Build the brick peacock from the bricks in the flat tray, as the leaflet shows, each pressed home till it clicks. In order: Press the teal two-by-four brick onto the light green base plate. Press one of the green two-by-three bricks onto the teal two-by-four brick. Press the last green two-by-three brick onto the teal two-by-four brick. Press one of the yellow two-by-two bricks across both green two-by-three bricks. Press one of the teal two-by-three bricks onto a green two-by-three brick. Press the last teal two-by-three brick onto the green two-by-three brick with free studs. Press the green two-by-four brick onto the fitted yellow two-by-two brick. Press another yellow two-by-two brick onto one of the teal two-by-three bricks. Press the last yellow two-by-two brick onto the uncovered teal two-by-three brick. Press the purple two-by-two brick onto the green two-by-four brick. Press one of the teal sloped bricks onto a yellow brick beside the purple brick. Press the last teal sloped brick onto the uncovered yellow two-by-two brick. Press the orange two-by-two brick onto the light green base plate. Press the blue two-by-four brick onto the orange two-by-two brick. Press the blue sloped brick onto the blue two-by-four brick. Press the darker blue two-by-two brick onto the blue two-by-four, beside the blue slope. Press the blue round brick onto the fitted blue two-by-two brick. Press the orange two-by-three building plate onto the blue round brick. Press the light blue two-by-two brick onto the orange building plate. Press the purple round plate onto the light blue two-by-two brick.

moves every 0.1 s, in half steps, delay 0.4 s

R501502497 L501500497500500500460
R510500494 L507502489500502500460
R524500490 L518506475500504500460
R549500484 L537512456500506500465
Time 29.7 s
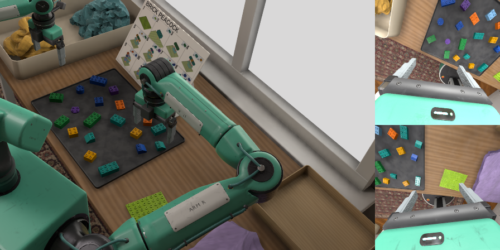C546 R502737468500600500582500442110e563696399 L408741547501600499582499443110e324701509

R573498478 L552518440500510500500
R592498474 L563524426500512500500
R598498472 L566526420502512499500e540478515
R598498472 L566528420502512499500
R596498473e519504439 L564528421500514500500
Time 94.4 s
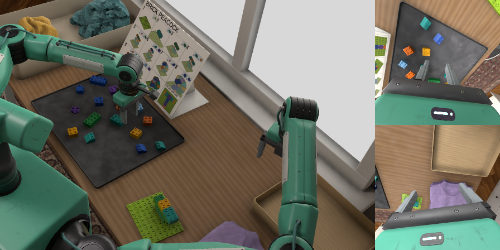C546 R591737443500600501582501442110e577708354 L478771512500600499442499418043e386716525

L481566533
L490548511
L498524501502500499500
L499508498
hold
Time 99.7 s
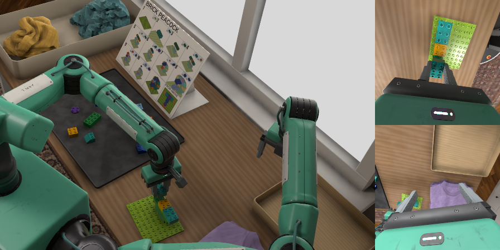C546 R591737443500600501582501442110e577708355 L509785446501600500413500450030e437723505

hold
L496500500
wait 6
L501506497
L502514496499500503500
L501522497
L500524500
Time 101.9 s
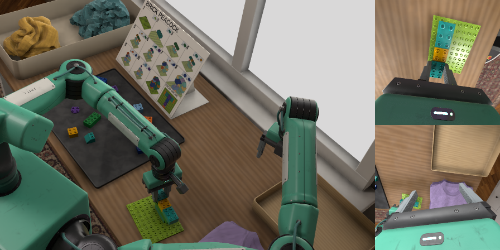C546 R591737443500600501582501442110e577708355 L510791446499600499413499451030e438727504

hold
L497514499
L497502499
L497498499
L497496499
L494496499
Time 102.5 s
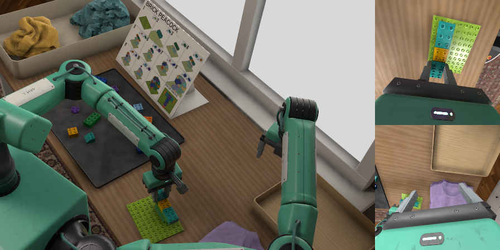C546 R591737443500600501582501442110e577708355 L510791446499600499413499451030e438727504

hold
L497504499
L497510499
L497514499
L497514499
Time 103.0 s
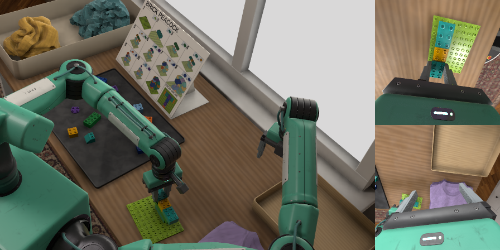C546 R592737443500600501582501442110e577708355 L510790446499600499413499451030e438727504

L497520499
L497524499
L497520499
hold
hold
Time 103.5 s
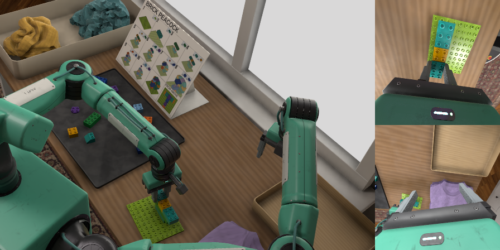C546 R591737443500600501582501442110e577708355 L510791446500600499413499451030e438728504

L497512499
L497504499
L497502499
L497502499500500500513
hold
hold
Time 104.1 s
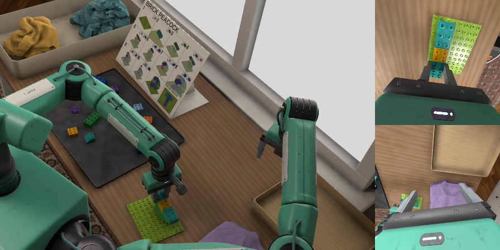C546 R591737443500600501582501442110e577708355 L510792446500600499413499451030e438728504

hold
L497498499
L496482500e501478502
Re499494506 L495460503
L486436516500510500500
L473420533502520499500
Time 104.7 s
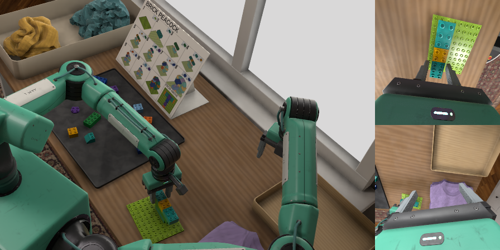C546 R592737443500600501582501442110e577708355 L510792446499600499413499451043e438728504

L454436554500526500500
L440452574500528500500
L432476584500530500500
L429488586500528500500
L427498587500528500500
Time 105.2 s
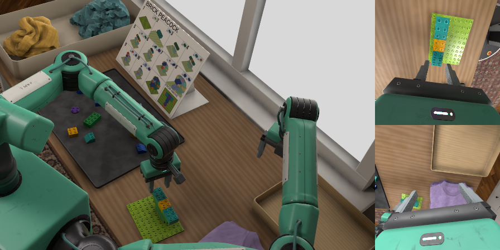C546 R591737443500600501582501442110e577707354 L507780449500600500410500457043e434719507

L427504587501528502500
L428510589501528502500
L430512588500528500500e401502523
L427516587500530500500e405502517
L427518587501530502500e404500512
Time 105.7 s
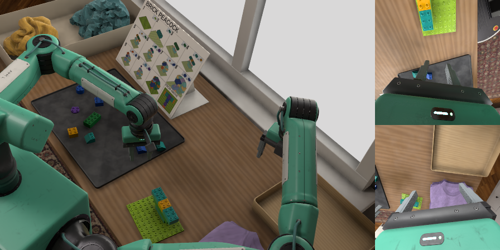C546 R591737443500600501582501442110e577707354 L490772471500600499402500482043e410717520

L429520586501528502500
L430522585500528500500
L430526585500528500500
L431528582502528499500
L430532585503528501500
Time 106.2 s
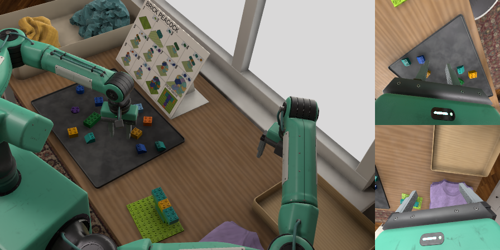C546 R591737443500600501582501442110e577707354 L472775495500600499400500510043e383719526

L431536582501528502500e440504490
L437544577500528500500
L447548566500526500500
L462548542501516502500
L484538519
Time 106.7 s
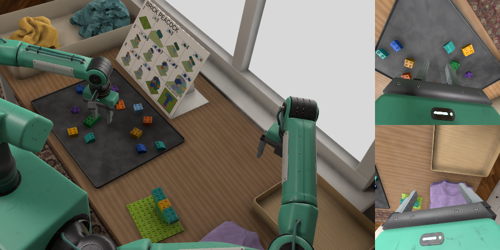C546 R591737443500600501582501442110e577707354 L454782519500600500406501535043e360724525

L496524505502502499500
L500510500
hold
hold
hold
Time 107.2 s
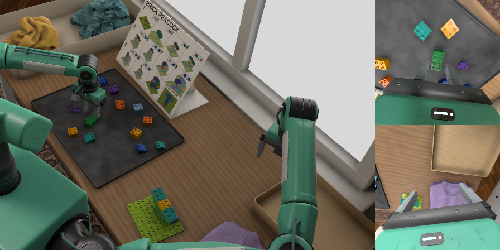C546 R591737443500600501582501442110e577707354 L442793533500600499414500551043e350727523

hold
hold
L500502496
hold
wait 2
L502516499500498500500
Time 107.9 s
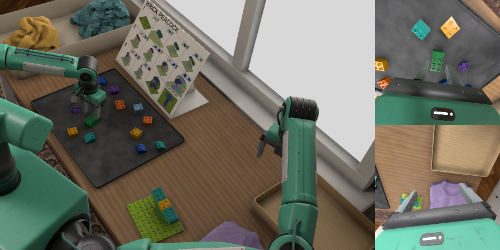C546 R591737443500600501582501442110e577707354 L443794533500600500414500551043e350728523

L502532499
L501538497
L499532498
L499520498
L497510499
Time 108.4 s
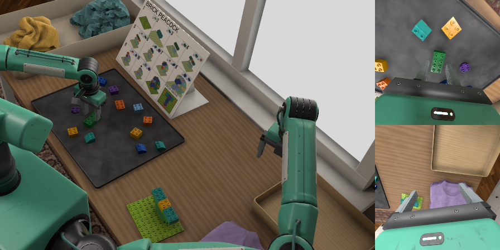C546 R591737443500600501582501442110e577707354 L443797533500600500414500550043e350729523

hold
hold
L500500500500500500460
L500500500500500500460
L499500498500500500467
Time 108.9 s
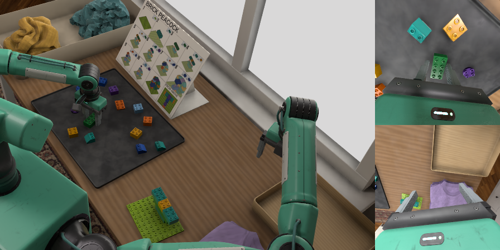C546 R591737443500600501582501442110e577707354 L443802533500600500414500550043e351731523

hold
L499498498
L503484493
L509468485500498500500e512478504
L526456463500490500500e526474508
L544450442500480500500e537476510
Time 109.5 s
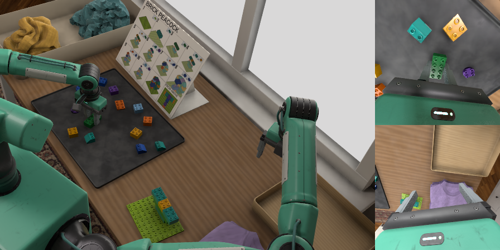C546 R591737443500600501582501442110e577707354 L443802533500600500414500550031e351731523

L555454426500474500500
L561462420500472500500
L563470416499472498500
L562474415499472498500e577488507
L564478413500472500500e583482505
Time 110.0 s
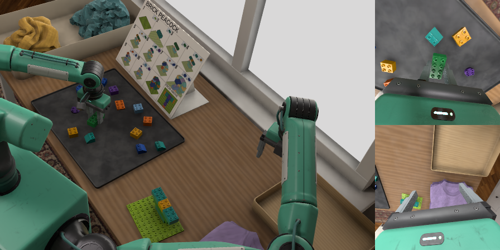C546 R591737443500600501582501442110e577707354 L449793526500600500410500544031e356727524

L564482413500472500500
L566486412499472498500
L564486413499472498500
L564488413499470498500
L564492413499472498500e596488481
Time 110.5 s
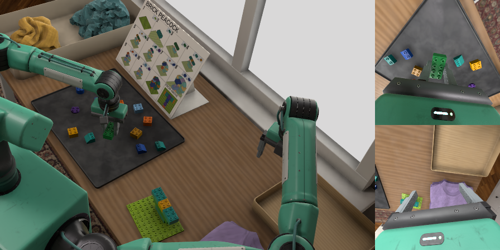C546 R591737443500600501582501442110e577707354 L465784503500600500402500519031e375725526

L564494413499472498500
L566494412500472500500
L564496413500472500500
L564498413499472498500
L564500413499472498500e589492454
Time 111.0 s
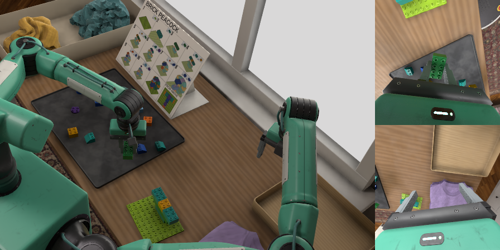C546 R592737443500600501582501442110e577707354 L483781480500600500400500493031e400724523

L563504412499472498500
L561510416499472498500
L554514424499476498500
L538518448501486497500
L521520469501494497500
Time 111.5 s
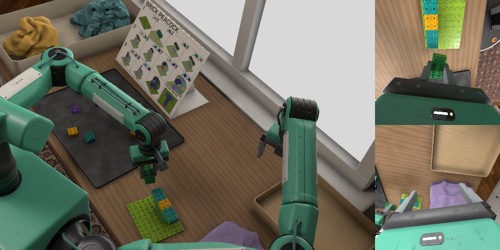C546 R592737443500600501582501442110e577707354 L501780456500600499406500467031e426724512

L508514486
L502506496500500500500
hold
hold
hold
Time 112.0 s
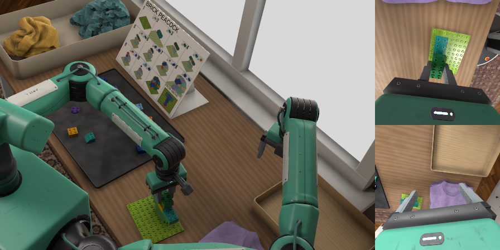C546 R592737443500600501582501442110e577707355 L514784439501600500413500451031e442726500

hold
hold
L496500500
hold
hold
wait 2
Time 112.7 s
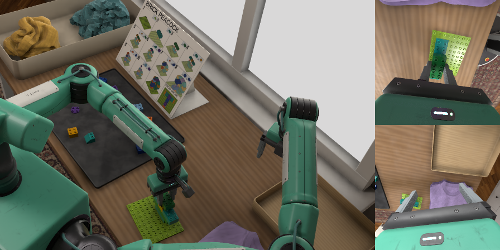C546 R592737443500600501582501442110e577707355 L514784439500600500413500451031e443727499

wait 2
L496508498498500501500
L498514497499498503500
L499516498
L499512498
L497514499
L497520499
L497528499
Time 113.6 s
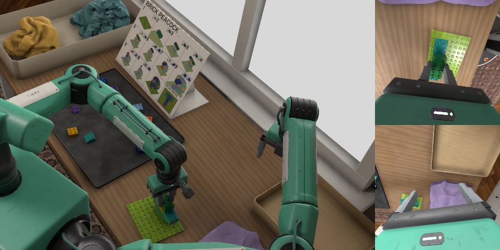C546 R592737443500600501582501442110e577707355 L514786438499600499413499450031e443727499

L497536499
L497532499
hold
hold
L497518499
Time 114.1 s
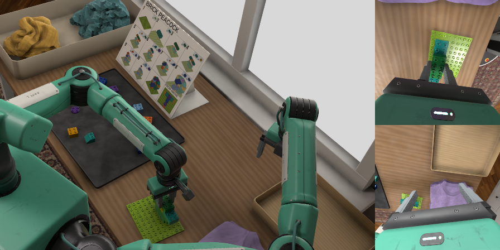C546 R591737443500600501582501442110e577707355 L514787438500600500413500450031e443729499

L497504499e502492499
L497502499e502490499
L496502498500500500512e502494499
Le502496499
hold
hold
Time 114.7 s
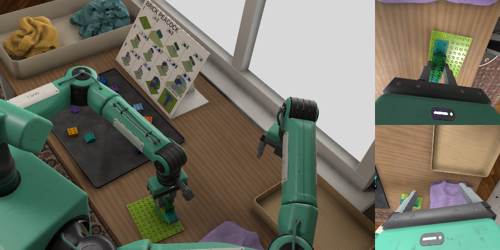C546 R592737443499600501582501442110e577707355 L514787438499600500413499450031e443728499

L498498501
L498482501
L498462501
L496434505500494500500
L493412516500488500500e491444508
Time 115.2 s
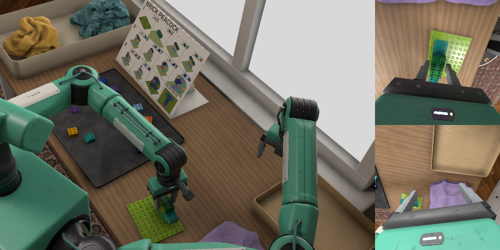C546 R592737443500600501582501442110e577707354 L514787438499600500413499450043e443728499

L484414538500486500500
L475428562500486500500
L465456585500484500500
L461484597500484500500
L459508601500484500500
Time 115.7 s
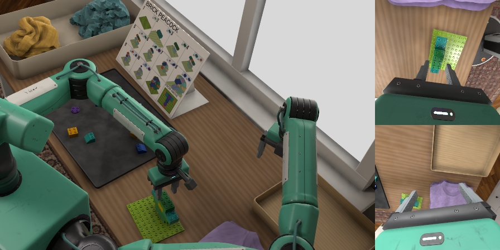C546 R592737443500600501582501442110e577707355 L514774440499600499416499446043e442721500

L459520601500484500500e427502542
L459528598500484500500
L461534597500484500500
L461540597500484500500
L461542597502484499500
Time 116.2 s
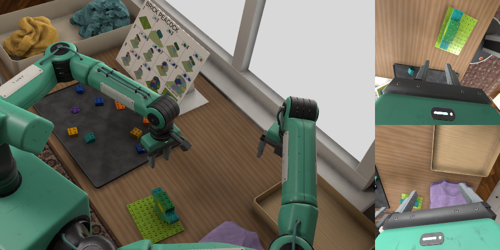C546 R591737443500600501582501442110e576708355 L506764462500600499424499435043e426717512

L462544594502484499500
L462546591503486501500e450516514
L463550589501486502500e453512512
L463552589500484500500
L466556582500484500500
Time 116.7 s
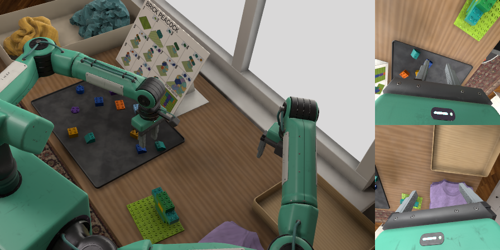C546 R592737443500600501582501442110e576708355 L496773489500600499435499424043e408722521

L469556576502486499500
L478548551502492499500
L487536525
L494520509
L498510501
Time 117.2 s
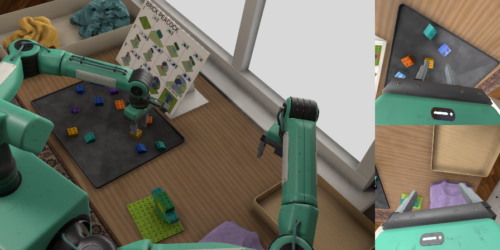C546 R592737443500600501582501442110e577708354 L487786513500600499446499416043e394728524

hold
hold
L497500499
hold
hold
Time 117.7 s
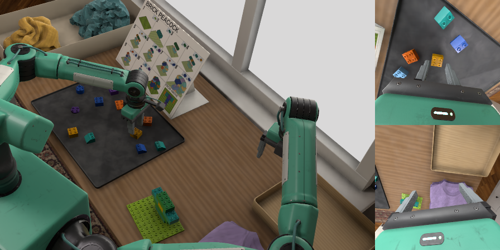C546 R592737443500600501582501442110e577708354 L484794520500600499449500414043e391732524

L500516500500498500500
L500530500
L498536501500498500500
L498530501
L497520499e506500499
L497510499
hold
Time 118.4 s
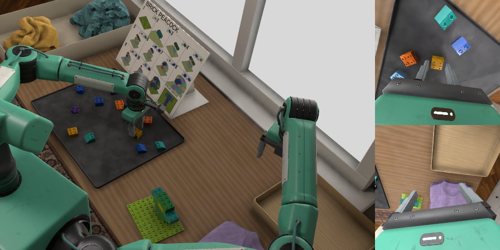C546 R592737443500600501582501442110e576708354 L485798520500600499450500413043e392734524

hold
L497500499500500500460
L497500499500500500460
L497500499500500500460
L497502499500500500490
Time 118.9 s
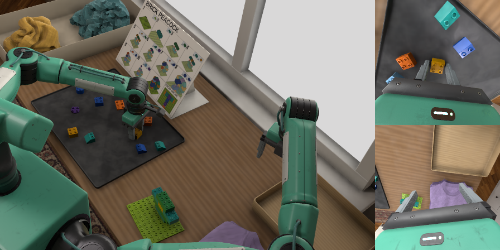C546 R591737443500600501582501442110e577707354 L485802521500600500451500413043e392735524

L499498498500500500490
L500484496500500500490
L503468486
L511454465502506499500
L521446442500510500500
L528448424500514500500
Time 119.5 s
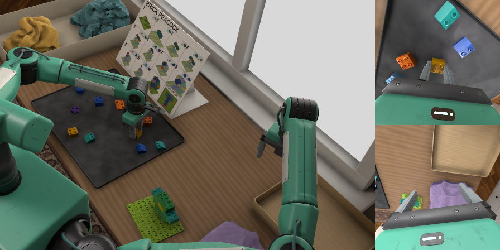C546 R592737443500600501582501442110e577707354 L485802521500600499451499413030e392735524

L533456412500516500500e549474491
L535464408499516498500e552472489
L537468407499516498500
L534474406500516500500
L534476406500516500500
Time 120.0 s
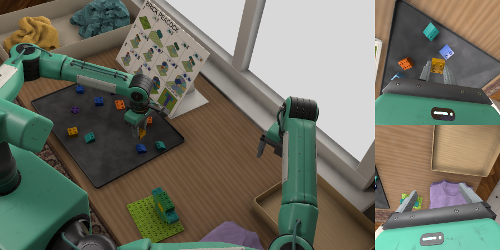C546 R591737443500600501582501442110e577707354 L489790509500600500445500417030e397730523

L536480405499516498500
L536482402499516498500
L534486404500516500500e569484467
L536486402500516500500e573480462
L536490402498516501500
